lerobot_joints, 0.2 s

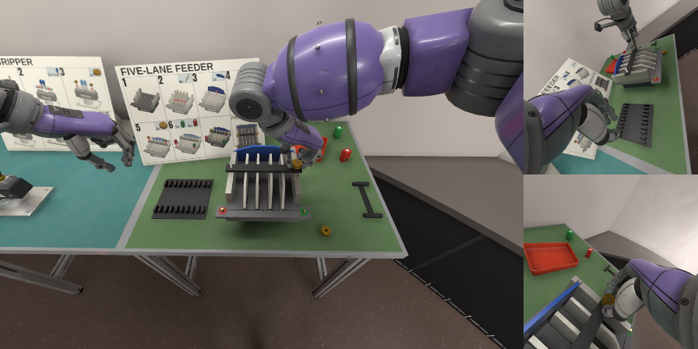R joints 126 14 -112 93 85 -104 157, 496 -87 149, 0 0 -100, 16 -99 0, 18, tips 14 29 124, 24 62 126, 6 62 125, -10 42 56. L joints 119 84 -94 111 107 -56 -28, 450 306 197, 0 0 -100, -64 77 0, 16, tips 15 -32 124, 24 -62 125, 6 -62 125, -10 -41 65. Torso joints 444. Base. Head 0 50. Camera 158 0 504, 64 0 -76, 0 -100 0
{"right_j1.pos": 125.5, "right_j2.pos": 14.2, "right_j3.pos": -112.4, "right_j4.pos": 93.3, "right_j5.pos": 85.2, "right_j6.pos": -104.1, "right_j7.pos": 156.7, "right_grip.pos": 18, "right_thumb_x.pos": 13.8, "right_thumb_y.pos": 29.2, "right_thumb_z.pos": 124.3, "right_index_x.pos": 23.9, "right_index_y.pos": 61.7, "right_index_z.pos": 125.5, "right_middle_x.pos": 6.3, "right_middle_y.pos": 61.8, "right_middle_z.pos": 125.0, "right_ring_x.pos": -10.0, "right_ring_y.pos": 42.0, "right_ring_z.pos": 55.9, "left_j1.pos": 118.6, "left_j2.pos": 83.6, "left_j3.pos": -93.8, "left_j4.pos": 110.5, "left_j5.pos": 107.1, "left_j6.pos": -56.4, "left_j7.pos": -28.3, "left_grip.pos": 16, "left_thumb_x.pos": 15.2, "left_thumb_y.pos": -31.6, "left_thumb_z.pos": 124.4, "left_index_x.pos": 23.6, "left_index_y.pos": -62.2, "left_index_z.pos": 125.4, "left_middle_x.pos": 6.4, "left_middle_y.pos": -62.4, "left_middle_z.pos": 125.0, "left_ring_x.pos": -9.9, "left_ring_y.pos": -40.6, "left_ring_z.pos": 65.5, "t1.pos": 444.1, "forward.pos": 0.0, "left.pos": 0.0, "turn_left.pos": 0.0, "pan.pos": -0.1, "tilt.pos": 49.9}

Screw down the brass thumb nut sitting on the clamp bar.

{"right_j1.pos": 125.5, "right_j2.pos": 13.7, "right_j3.pos": -112.4, "right_j4.pos": 92.5, "right_j5.pos": 85.8, "right_j6.pos": -104.5, "right_j7.pos": 156.6, "right_grip.pos": 3, "right_thumb_x.pos": 18.8, "right_thumb_y.pos": 47.2, "right_thumb_z.pos": 119.2, "right_index_x.pos": 22.1, "right_index_y.pos": 51.7, "right_index_z.pos": 121.8, "right_middle_x.pos": 6.0, "right_middle_y.pos": 53.1, "right_middle_z.pos": 121.3, "right_ring_x.pos": -10.0, "right_ring_y.pos": 43.0, "right_ring_z.pos": 55.9, "left_j1.pos": 118.5, "left_j2.pos": 83.7, "left_j3.pos": -93.8, "left_j4.pos": 110.5, "left_j5.pos": 107.2, "left_j6.pos": -56.4, "left_j7.pos": -28.4, "left_grip.pos": 17, "left_thumb_x.pos": 15.3, "left_thumb_y.pos": -31.4, "left_thumb_z.pos": 124.4, "left_index_x.pos": 23.6, "left_index_y.pos": -62.7, "left_index_z.pos": 125.4, "left_middle_x.pos": 6.4, "left_middle_y.pos": -62.4, "left_middle_z.pos": 124.9, "left_ring_x.pos": -10.0, "left_ring_y.pos": -40.9, "left_ring_z.pos": 65.4, "t1.pos": 444.1, "forward.pos": 0.0, "left.pos": 0.0, "turn_left.pos": 0.0, "pan.pos": -0.1, "tilt.pos": 49.8}
